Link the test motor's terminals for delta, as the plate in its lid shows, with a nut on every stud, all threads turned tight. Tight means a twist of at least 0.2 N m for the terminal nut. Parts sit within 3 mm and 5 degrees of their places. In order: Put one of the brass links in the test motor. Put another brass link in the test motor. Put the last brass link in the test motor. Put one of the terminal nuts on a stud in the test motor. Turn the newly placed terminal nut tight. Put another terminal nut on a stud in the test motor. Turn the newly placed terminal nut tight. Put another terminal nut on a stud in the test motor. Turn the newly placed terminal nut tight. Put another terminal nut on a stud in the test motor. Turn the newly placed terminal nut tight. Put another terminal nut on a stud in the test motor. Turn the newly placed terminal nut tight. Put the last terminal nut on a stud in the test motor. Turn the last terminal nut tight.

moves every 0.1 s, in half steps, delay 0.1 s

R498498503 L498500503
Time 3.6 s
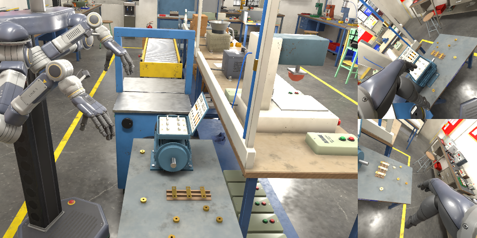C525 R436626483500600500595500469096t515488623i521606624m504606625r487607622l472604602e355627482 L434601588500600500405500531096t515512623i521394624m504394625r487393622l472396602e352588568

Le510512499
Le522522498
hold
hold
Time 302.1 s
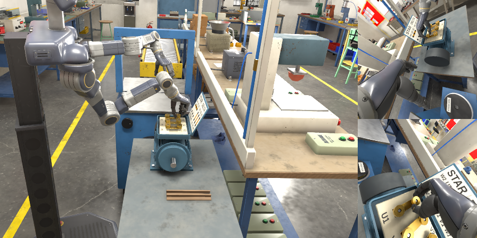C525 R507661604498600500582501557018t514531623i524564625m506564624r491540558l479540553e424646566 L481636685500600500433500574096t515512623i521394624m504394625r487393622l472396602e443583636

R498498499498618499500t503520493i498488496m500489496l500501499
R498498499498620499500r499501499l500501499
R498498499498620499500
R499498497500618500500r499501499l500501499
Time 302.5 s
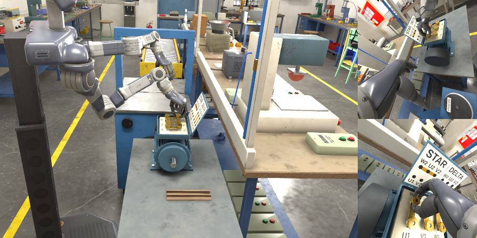C525 R507661604499600501596501471017t514531623i524564625m506564624r490541557l479541552e420640573 L481636685500600500433500574096t515512623i521394624m504394625r487393622l472396602e443583636

R499498497499612502500
R499498497499604502500t503516495i498491498m500491497r500501500
R499496497498568499500t501507498i499496499m500496499
R497496496t500499500i500501500m500501500r500499500
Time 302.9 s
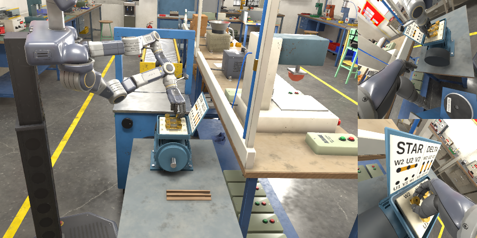C525 R508661604500600501543501410017t514531623i524564625m506564624r490542556l478542551e433623582 L481636685500600500433500574096t515512623i521394624m504394625r487393622l472396602e443583636

R497498496502470501500t500498500i500502500m500502500r500499500e475522500
R497498496502424501500t500497500i500503500m500503500
R497498496500400500500i500503500
R497498496500388500500t500498500i500502500
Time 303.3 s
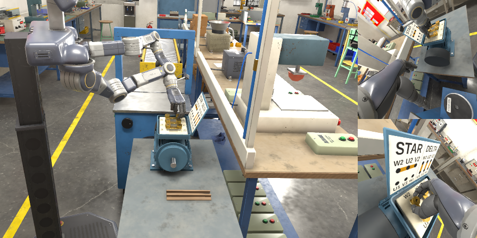C525 R507661605500600501557501418023t514529624i524566625m506567625r490541556l478542551e429627581 L481636685500600500433500574096t515512623i521394624m504394625r487393622l472396602e443583636

R498500495500382500500t500498500m500501500r500499502l501498502
R500498496500382500500t501498500l501498503
R500498496500384500500e495538460
R500498496501386498500t501498501i500501500m500501500r500501504l501498503
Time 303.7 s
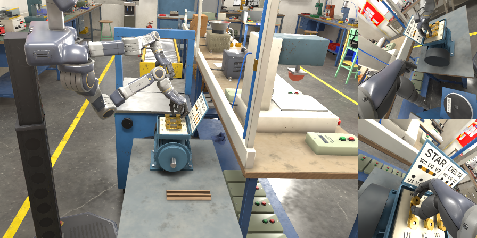C525 R507661604498600500600502501027t514526624i524568625m506568625r490540558l479540553e420644569 L481636685500600500433500574096t515512623i521394624m504394625r487393622l472396602e443583636

R497498496501386498500r500500504l500499504
R497500496500384500500r500499504
R500500496500382500500t500505500i500496500m500496500r500500505l500500504e573482497
R502500497502380501500
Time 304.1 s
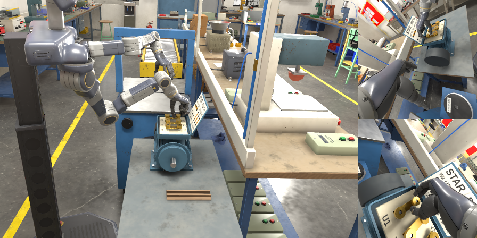C525 R507661604500600499572501569030t515524624i524569625m506569625r490540562l478539557e426646565 L481636685500600500433500574096t515512623i521394624m504394625r487393622l472396602e443583636

R499498497502402501500t500505500i500496500m500495500
R498496495501450503500i499500500m500499500
R497496496501486503500t501509497i499497499m500497498r500500499l500501499
R497498498t501517495i499494498m500494497r500500497l501500497
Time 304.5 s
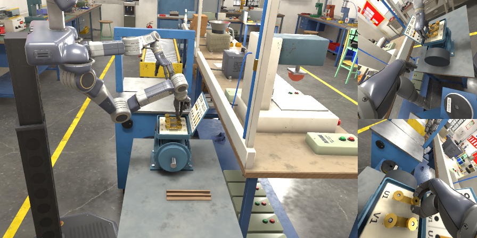C525 R508661604500600499515501599022t515528625i524565625m506565625r490540566l479539559e439641565 L481636685500600500433500574096t515512623i521394624m504394625r487393622l472396602e443583636

Rt501519493i499491497m500491496
Rt501519494i499490498m500490497r500500497l501501497
R498498499500506500500t501520493m500490496r500500497l501500497
R497498501500544500500i498491497l500500498
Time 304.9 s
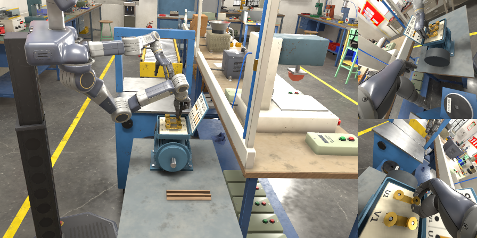C525 R508661604500600500514500599018t516531624i524564625m506564624r490540563l479539556e440641565 L481636685500600500433500574096t515512623i521394624m504394625r487393622l472396602e443583636

R498498499500590500500t501519493i498492497r500500497l500500498e434524507
R497498498500614500500t502518494i499493498m499492497l500500498
R498498499498620499500i499494498r500501497l500501498
R498498499498618499500t502517495l500501498
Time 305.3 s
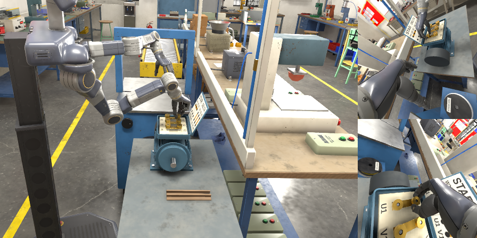C525 R507661604499600500564501577018t514531624i523563625m506565625r490540559l479539553e428646566 L481636685500600500433500574096t515512623i521394624m504394625r487393622l472396602e443583636

R498498499498616499500t502516495i499493498
R499498497500616500500t502517495r499501499l500501499e479468538
R499500497498618499500
R499500497498620499500
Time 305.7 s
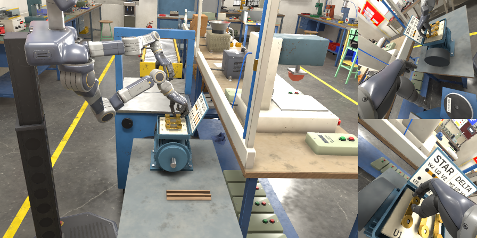C525 R507661604498600501600502500018t515531624i524563625m506565625r490541557l479541552e419643570 L481636685500600500433500574096t515512623i521394624m504394625r487393622l472396602e443583636

R499498497498620499500t502516495r500501499l500501499
R499498497498614499500
R499498497498608499500t502515495r500501499
R497498496500580500500t501508498i499497499m500496499
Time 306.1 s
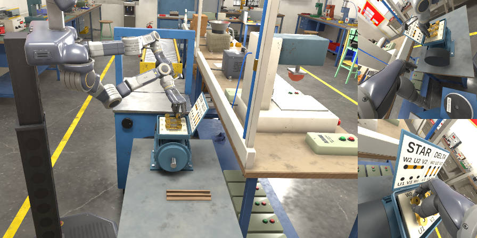C525 R507661605500600501564501423018t515531624i524563625m506565625r490542556l478542551e427629581 L481636685500600500433500574096t515512623i521394624m504394625r487393622l472396602e443583636

R497498496500538500500t500501500i500499500m500499500r500499501l500499501
R497498496502486501500t500499500i500502500m500502500r500499501
R496498495502436501500t500498500i500503500m500503500e446552490
R496500495500406500500t500497500i500504500m500504500
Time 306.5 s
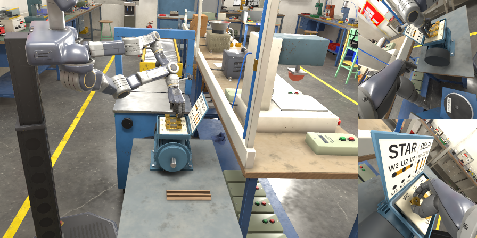C525 R508661605500600501538501407021t515529624i524565625m506566625r490542557l478541551e434621583 L481636685500600500433500574096t515512623i521394624m504394625r487393622l472396602e443583636

R497500496500390500500m500502500
R499498497500384500500
R500498496501384498500t500498500
R500498496501386498500r500500503l501500501e487544461
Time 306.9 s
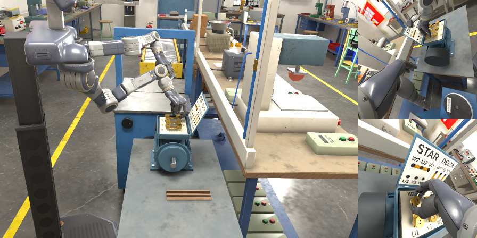C525 R507661605499600501592502461027t514527624i524568625m506569625r490541557l478541551e420638575 L481636685500600500433500574096t515512623i521394624m504394625r487393622l472396602e443583636

R500498496500388500500t500498500r500499503l501498505
R499498497500388500500i500501500r500498504l500499504
R499500497500384500500m501501500r500499506l500499503
R498500495500382500500t501504500i500497500m501496500r500500506l501500505
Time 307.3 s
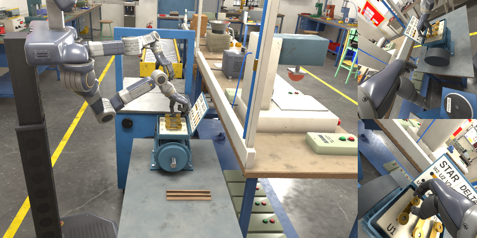C525 R507661604499600499590501544029t514525624i524569625m506569625r490540560l478539555e421645568 L481636685500600500433500574096t515512623i521394624m504394625r487393622l472396602e443583636

R500500496502382501500t501505500i500496500e581476499
R499500497502388501500i500496500m500495500
R499496497502430501500t500501500i499500500m500499500
R499496497502474501500t500509498i499497499m499497499r500500498l500500499
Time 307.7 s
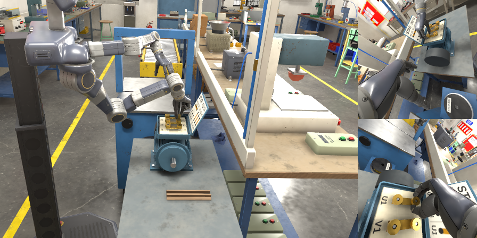C525 R507661604500600499525501597023t516528624i524565625m507565625r490540566l479539560e436642566 L481636685500600500433500574096t515512623i521394624m504394625r487393622l472396602e443583636

Rt501517495i499493498m499493497r500500497l500500497
Rt501513496i500495499m500496498
R497498498499510502500t502515496i499494499m500495498r500500497l501500497
R496500500499550502500t502517495i499493498m500494498r500500497
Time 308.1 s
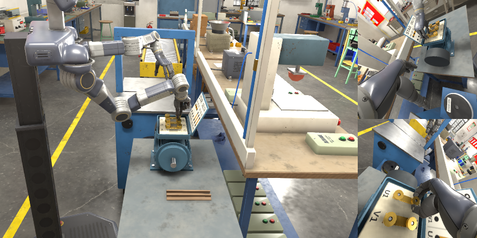C525 R508661604500600500513500599019t515530624i524564625m506563624r490540564l479539557e439641566 L481636685500600500433500574096t515512623i521394624m504394625r487393622l472396602e443583636

R496500500500594500500t503519494i499491497m500492497l501501498e431524505
R496500500500614500500r500500497l500500498
R496500500500618500500t504521493i499490497m500491497l500500498
R497500501500618500500t504520494r500501497l500500498
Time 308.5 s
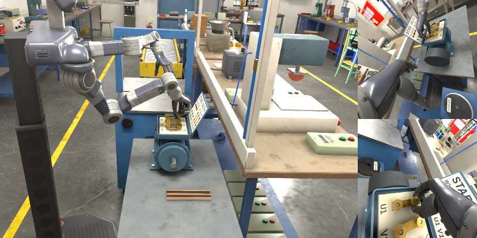C525 R508661604499600500566501575018t514530624i524564625m506563624r490540561l479540555e427645566 L481636685500600500433500574096t515512623i521394624m504394625r487393622l472396602e443583636

R497500501498616499500t504519494i498491498l500501498
R497500501498614499500
R497500501498614499500t504515495i498493498m499493497r499501498l500501498e499452547
R497500501498616499500t504514496m499494498
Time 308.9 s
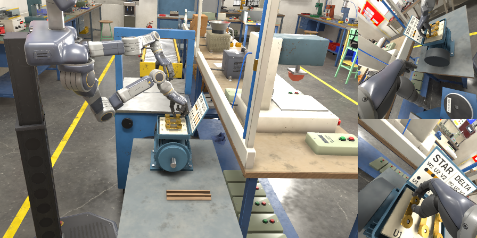C525 R507661604499600501600501499018t514531624i524564625m507563625r490541558l479541552e419643571 L481636685500600500433500574096t515512623i521394624m504394625r487393622l472396602e443583636

R500500500500618500500t503512496i499494498r500501499l500501499
R500500500500614500500t503512497i499493498r500502499
R500500500497608501500t503514496
R499498497497582501500t502507498i500496499m500497499r499500500
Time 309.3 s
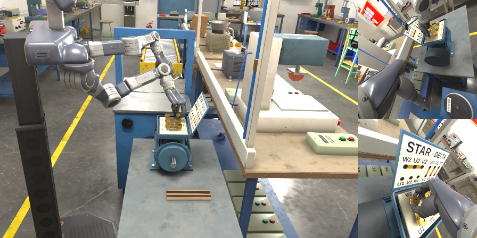C525 R507661604500600501556501417018t515530624i523565625m506563625r490543556l478542551e431623582 L481636685500600500433500574096t515512623i521394624m504394625r487393622l472396602e443583636

R499498497500538500500t500499500i500499500m500499500r500499500
R499498497500486500500t500498500i500501500m500501500
R497498496502438501500t500497500i500503500m500503500e448550491
R497500496502406501500t501497500i500504500m500504500
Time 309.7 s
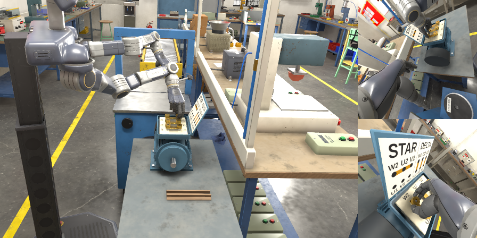C525 R508661604500600501539501408021t514529624i524565625m506564625r490542556l478542551e434621583 L481637685500600500433500574096t515512623i521394624m504394625r487393622l472396602e443583636

R497500496500390500500
R497498496498384499500i500501500
R498498495498386499500t500499500r500499502l500499502
R500498496501388498500t500498500m500501500r500498506l500499503e486544463
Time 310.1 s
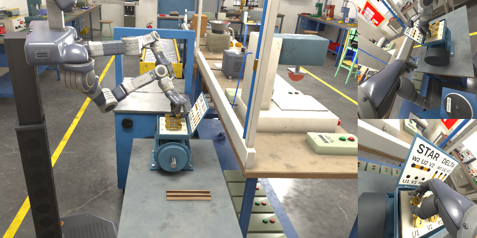C525 R507661605499600501592502462027t515526624i524569625m506568625r490542556l478542551e420637576 L481636685500600500433500574096t515512623i521394624m504394625r487393622l472396602e443583636

R500498496501388498500l500499504
R498498495500386500500l500500503
R498500495499384502500i500501500m501501500r500500502l500500503
R499500497502382501500t500503500i500496500m501496500r500500504l501498505
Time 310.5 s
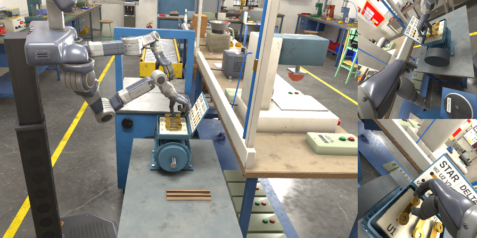C525 R507661604499600499590501544029t515524624i524569625m506569625r490540562l478541555e420645568 L481636685500600500433500574096t515512623i521394624m504394625r487393622l472396602e443583636

R499500497502382501500t500504500r500500504e581474499
R499500497502388501500i500496500m500495500
R499498497502430501500t500503500i500497500
R497498496502474501500i500499500
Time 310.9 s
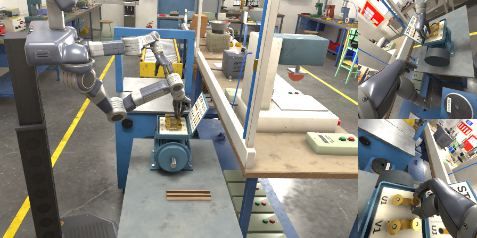C525 R508661604500600499525501597023t515527624i524565625m507565625r490540566l479539560e436641567 L481636685500600500433500574096t515512623i521394624m504394625r487393622l472396602e443583636

Rt501512497i499494498m499495498r500501498l500501498
Rt502520494i498490497m499491496r500500497l501500497
Rt502521492i498489496m500490495l501500497
Rt503521493i498488497m500489496r500500497l501500497
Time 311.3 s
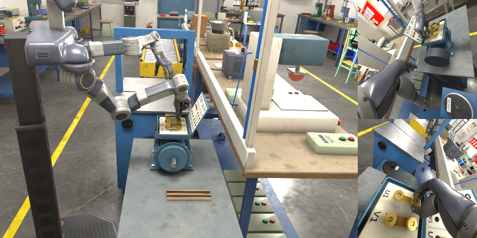C525 R508661604500600500513500599019t515530624i524564625m506564625r490540564l479539558e439640566 L481636685500600500433500574096t515512623i521394624m504394625r487393622l472396602e443583636

Rm500489496r500500497
Rr500500497l500500498
Rt502519494i499490497m500490496r500500497l500500498
R497498498t502516495i499492497m500493497l500500498
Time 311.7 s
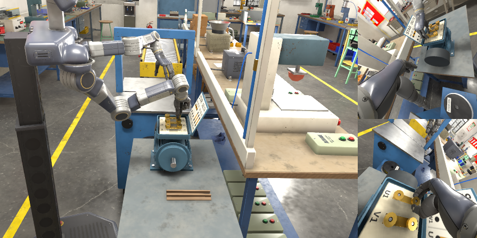C525 R508661604500600500513500599018t515530624i523563625m506563625r490540561l479539555e439640566 L481636685500600500433500574096t515512623i521394624m504394625r487393622l472396602e443583636

Rt502513496i499494498m500494498r500501497l500501498
Rt501511497i499495498m500495498l500501498
R497498498498528499500t501509498i499496499
R496500500497574501500m500495498r499501499l500501499
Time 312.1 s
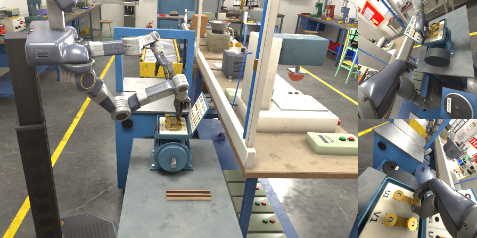C525 R508661604500600500516500599018t514530624i524563625m506563625r490541557l479540552e439640567 L481636685500600500433500574096t515512623i521394624m504394625r487393622l472396602e443583636

R497500498500606500500i499495499l500501499e423524507
R497500498500618500500t503510497r500501499
R497500498500618500500r500501499l500501499
R497500498498616499500
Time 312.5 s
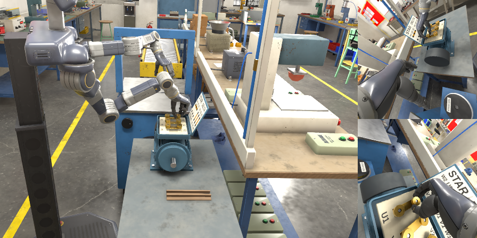C525 R507661604498600500581501559019t513530624i524564625m506564625r490542556l478541551e424645568 L481636685500600500433500574096t515512623i521394624m504394625r487393622l472396602e443583636

R497500498498614499500t504511497i499494498m500493497r500501499
R498500499498614499500t503512497i499492498m500492497
R497500501498614499500t503513496i498492497
R497498501498616499500t503514496i498491497m500492497
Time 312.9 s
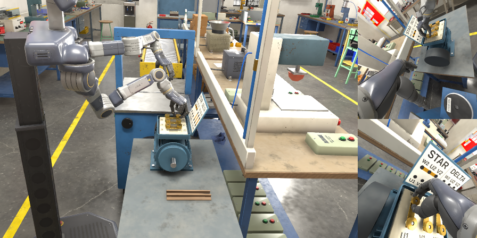C525 R507661604499600501597501477018t514530624i524564625m506564625r490543556l478542551e418641573 L481636685500600500433500574096t515512623i521394624m504394625r487393622l472396602e443583636

R498498499500616500500
R498498499500612500500t503515496m500491497
R497498498499600502500t502511497i499493498m500493498
R497496498499560502500t501504499i500498499m500498499
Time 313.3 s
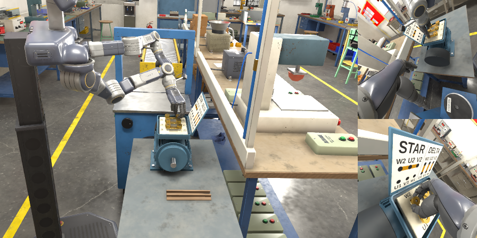C525 R507661604500600501540501409018t515531624i524564625m506564625r490543556l478542551e433622583 L481636685500600500433500574096t515512623i521394624m504394625r487393622l472396602e443583636

R497496498500514500500t500499500i500501500m500501500e515476506
R497498498502460501500t500498500i500502500m500502500
R497498498502418501500t500497500i499503500m500503500
R497498496500396500500t500497500
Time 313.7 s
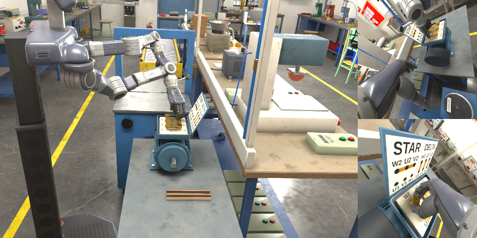C525 R507661605499600501560502420023t515529624i524567625m506567625r490543556l478542551e427626582 L481636685500600500433500574096t515512623i521394624m504394625r487393622l472396602e443583636

R499500497500386500500
R500500496500384500500e456564460
R500498496499386497500
R498498495499388497500
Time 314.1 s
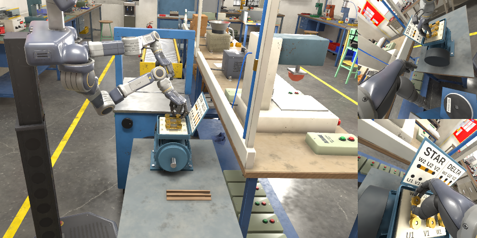C525 R507661605498600501598502482026t515527624i524568625m506569625r490543556l478542551e418638575 L481636685500600500433500574096t515512623i521394624m504394625r487393622l472396602e443583636

R498498495500388500500t500499500i500501500m500501500r500500503l500498504
R500498496500386500500t500498500r500499504l500499503
R500500496500382500500t500498501r500498507l501498506
R499500497502382501500t500503501i500496500m500495500r500498508l501499506e577480497
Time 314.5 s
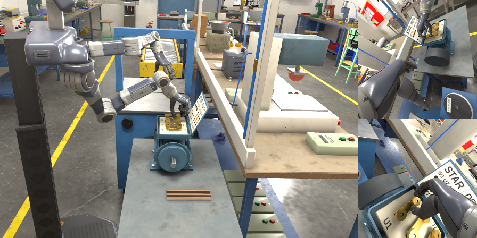C525 R507661604500600499578501562028t515526624i524569625m506569625r490542559l478541554e421645569 L481636685500600500433500574096t515512623i521394624m504394625r487393622l472396602e443583636

R499500497501380503500t500509500i500491500l501499505
R499498497502406501500t500505500i500496500m500495500
R498498495502454501500t500500499i500495500m500495500
Rt500502499i500499500m500499500
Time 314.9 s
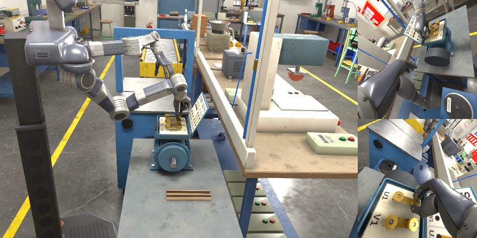C525 R508661604500600500515500599021t516528625i524564625m506564625r490540566l479539559e437640567 L481636685500600500433500574096t515512623i521394624m504394625r487393622l472396602e443583636

Rt500512497i499495499m500497498r500500499l500500499
Rt501521494i499491497m500493496r500500497l500500497
Rt502526491i498488496m500489495
R498498499500508500500t502524492r500500497l501501497
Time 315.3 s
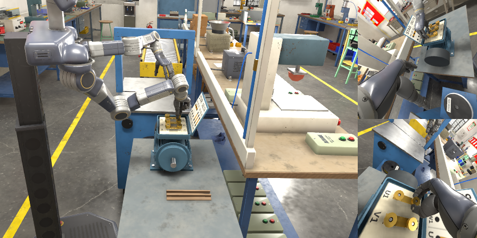C525 R507661604500600500514500599018t516530624i524562625m506564625r490540564l479539557e438640567 L481636685500600500433500574096t515512623i521394624m504394625r487393622l472396602e443583636

R498498499500550500500i498488496r500500497l501501498e462512506
R498498499499594502500r500500497l501501498
R497498498500614500500r500500497l500500498
R497498498498614499500e429512508
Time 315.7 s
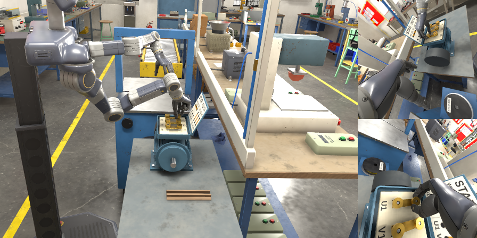C525 R507661604499600500557501582017t515530624i524562625m506564625r490540561l479540555e430643568 L481636685500600500433500574096t515512623i521394624m504394625r487393622l472396602e443583636

R498498499498602499500m499488495r500501497l500500498
R498498499500588500500
R497498496500580500500
R497498496498578499500t504523492r499501499l500501499
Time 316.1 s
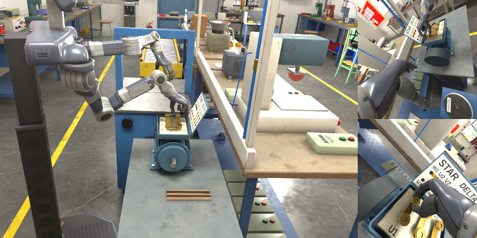C525 R507661604499600501597501523017t514531624i524562625m506564625r491541558l479540552e418644570 L481636685500600500433500574096t515512623i521394624m504394625r487393622l472396602e443583636

R497498496498578499500
R497498496500574500500e508464532
R497498496500546500500t506523492r500501499l500501499
R497496496500516500500
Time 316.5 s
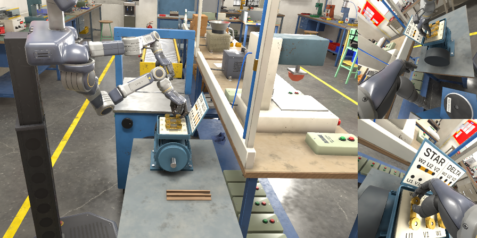C525 R507661605500600501595501469016t511532624i525561625m506565625r490542557l478541552e417639575 L481636685500600500433500574096t515512623i521394624m504394625r487393622l472396602e443583636

hold
Rt509522492m500486494r500501499
R497498496500504500500
R497498496500518500500
